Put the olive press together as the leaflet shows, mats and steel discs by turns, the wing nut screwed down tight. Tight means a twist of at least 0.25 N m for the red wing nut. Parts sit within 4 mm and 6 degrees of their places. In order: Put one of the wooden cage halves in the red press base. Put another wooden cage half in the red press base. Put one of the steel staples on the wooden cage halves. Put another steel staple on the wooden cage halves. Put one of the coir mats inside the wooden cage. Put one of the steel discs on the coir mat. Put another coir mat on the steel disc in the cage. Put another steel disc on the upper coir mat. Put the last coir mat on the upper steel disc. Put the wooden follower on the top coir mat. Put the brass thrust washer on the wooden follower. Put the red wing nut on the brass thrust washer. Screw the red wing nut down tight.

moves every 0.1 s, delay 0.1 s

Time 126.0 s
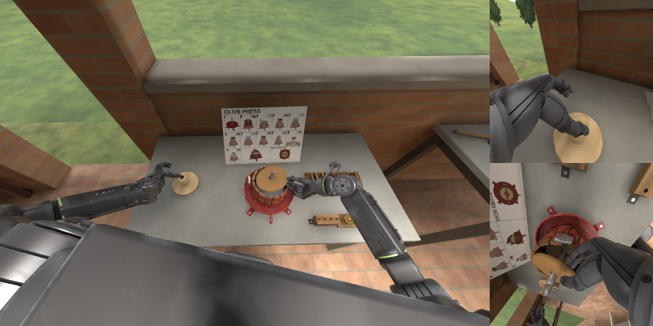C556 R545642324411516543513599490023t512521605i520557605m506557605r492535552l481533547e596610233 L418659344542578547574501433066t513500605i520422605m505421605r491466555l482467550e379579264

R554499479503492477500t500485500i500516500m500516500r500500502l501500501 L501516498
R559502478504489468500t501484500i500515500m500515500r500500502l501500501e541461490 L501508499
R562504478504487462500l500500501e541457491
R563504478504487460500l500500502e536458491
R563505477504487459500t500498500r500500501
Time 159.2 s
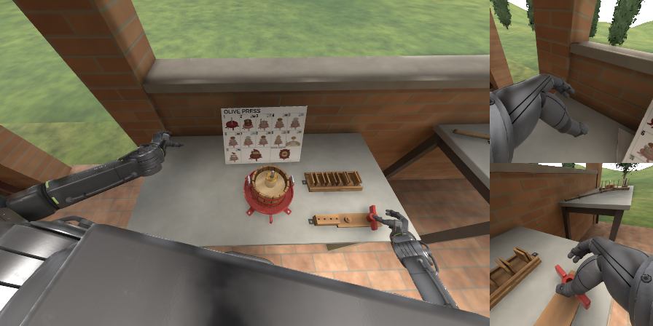C556 R639669300483571569597500523052t512507605i520572605m505572605r492534555l482533550e598604203 L427621361542566562579507439063t513498604i520424605m506423605r492466556l482467550e378575267

R500522499
R499525499
R499524499t500502500i500497500m500497500
R499519499t500504500i500495500m500495500
R499513499t500504500m500495500
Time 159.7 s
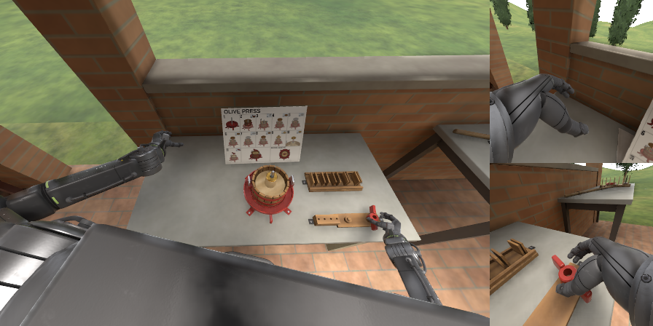C556 R639679300483571569597500523046t513509605i520568605m505568605r492534555l482533550e593609208 L427621361542566562579507439063t513498604i520424605m506423605r492466556l482467550e378575266

R500507499t500504500i500495500m500495500
R500503499t500504500i500495500m500495500
Rt500504500i500495500m500495500
Rt500504500i500495500m500495500
Rt500504500i500494500m500495500
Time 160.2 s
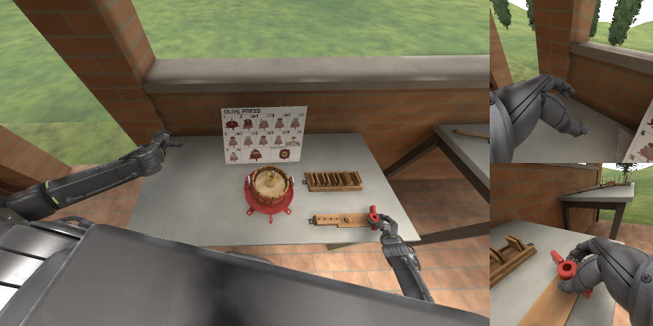C556 R639680300484571569597500523034t513515605i520562606m505562606r492534555l482533550e592610209 L427621361542566562579507439063t513498604i520424605m506423605r492466556l482467550e378575267

Rt500504500i500497500m501500500
Rt500501500m500499500
R499499499t501511498i499494499m500494498r500500499l500500499
R499496499t502522494i498488497m499488496r500500498l500500498
R499491499t503530490i498484495m499485494r500500497l501500498
R500480499l501500498
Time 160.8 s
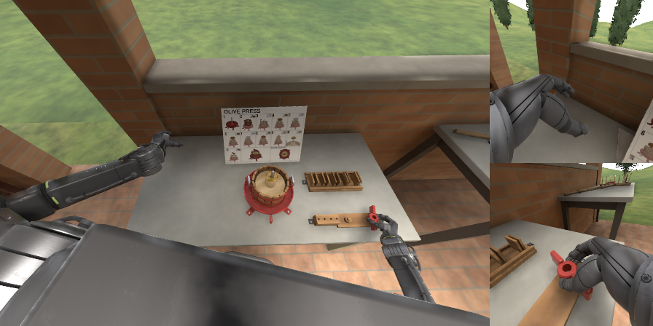C556 R639680299484571568597500523029t512517604i520559605m504560605r492534553l482533548e592610208 L427621361542566562579507439063t513498604i520424605m506423605r492466556l482467550e378575266

R500471500t503529490i498484495m500484494r500500498l501501498
R500467499r500500498
R500471499r500500498l500500498
R500480499
Rt504530490m500485495r500500498l500500498
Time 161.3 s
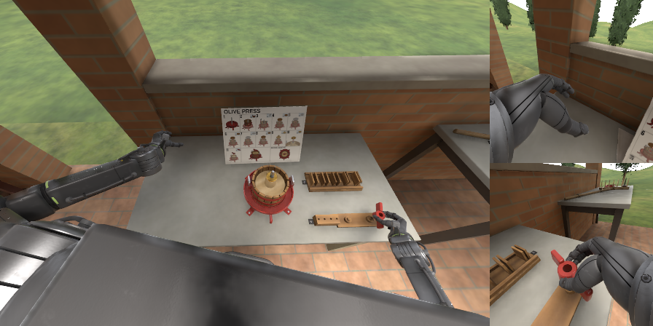C556 R639669300484571569597500523029t512517604i520559605m505559605r492533550l482533546e597604203 L427621361542566562579507439063t513498604i520424605m506423605r492466556l482467550e378575267

hold
R499498499
Rr500501498l500501499
hold
R496497500
R490495502500498500500e503497498
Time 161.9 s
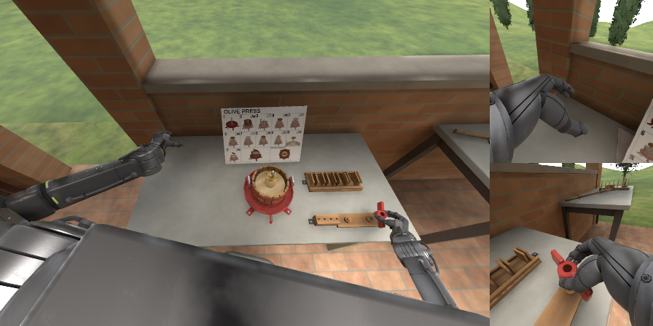C556 R639668299484571569597500523029t512517605i520559605m505559605r492534548l482534544e597604202 L427621361542566562579507439063t513498604i520424605m506423605r492466556l482467550e378575266

R478490506500495500500r499501499l500501499e504495495
R463484510500492500500e504493493
R451478514500489499500e504492492
R442475516500487499500
R438473518500486499500
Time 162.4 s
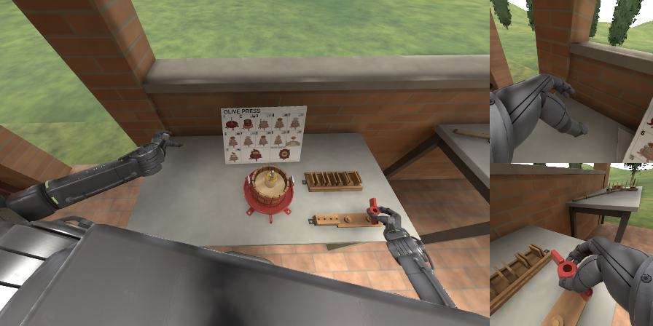C556 R626662303478571566595500532029t512517605i520559605m505559605r491535547l482535543e598601199 L427621361542566562579507439063t513498604i520424605m506423605r492466556l482467550e377575266

R437473518499486500500
R437473518499485500500e510494506
R437473518499485500500e510495510
R436473518500485500500e509498514
R436472518500486500500e507501518
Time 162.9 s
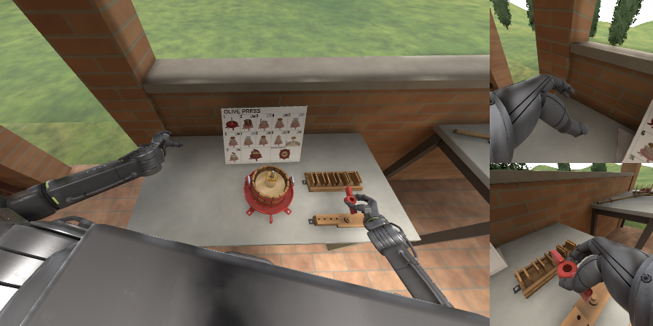C556 R599652311466573559586499551029t512517605i520559605m505559605r491535547l482535543e601600202 L427621361542566562579507439063t513498604i520424605m506423605r492466556l482467550e378575266

R436472518499486500500
R437472518499485500500
R437473518499485500500
R437473518500485500500
R436472518500485500500e493515537
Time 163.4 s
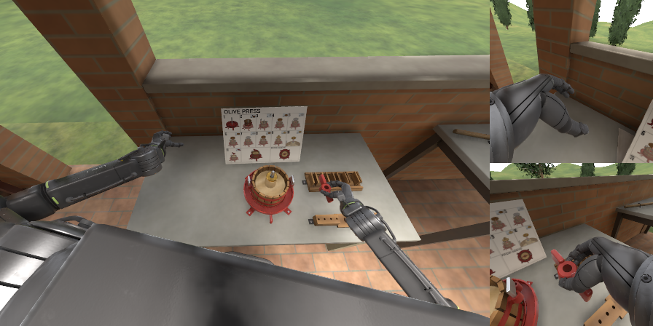C556 R571641319455574550574500567029t513517605i520559605m505559605r491535547l482535543e601604212 L427621361542566562579507439063t513498604i520424605m506423605r492466556l482467550e378575266

R436472519500485499500e490515541
R436472519499485499500e486515545
R436472519499485500500e481515547
R437472518499485500500e478514549
R438473518500486500500e475513550
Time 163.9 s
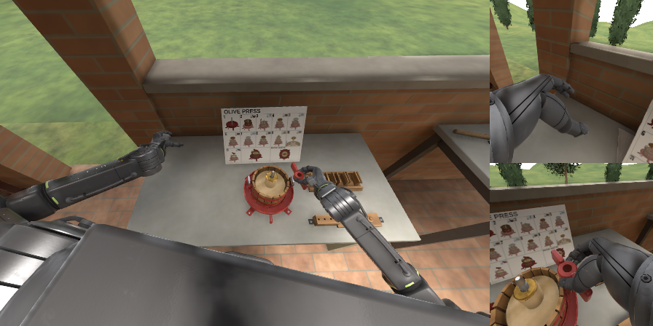C556 R544630327446575539559500581029t513517605i520559605m505559605r491535547l482535543e594611230 L427622361542566562579507439063t513498604i520424605m506423605r492466556l482467550e378575266

R448481515500488500500e477509541
R465494510500492500500t502530489r500501500e483506525
R482503504
R494505500
hold
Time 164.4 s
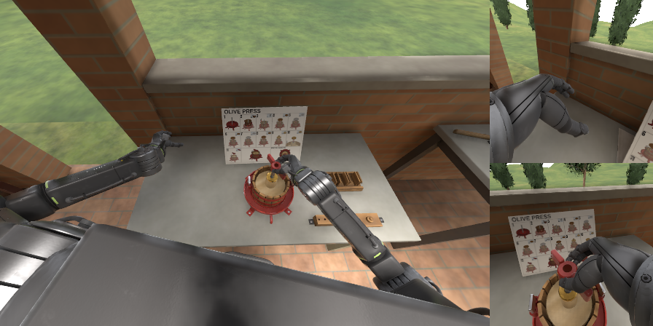C556 R527626332442575531548500588029t512517604i520559605m505559605r491536547l482535543e588614240 L427622361542566562579507439063t513498604i520424605m506423605r492466556l482467550e378575266

hold
hold
hold
R500500499
R501502499500499500500
R501504499
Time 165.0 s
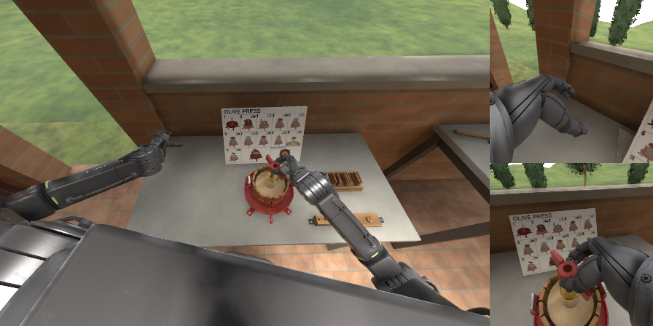C556 R526627332442575531548500588029t511517604i520559605m505559605r491536547l482535543e587614240 L427622361543566562579507439063t513498604i520424605m506423605r492466556l482467550e378575266

R501505499500500499500
R501506499
R501506498
R501506498t505530490i499485496
R500506498
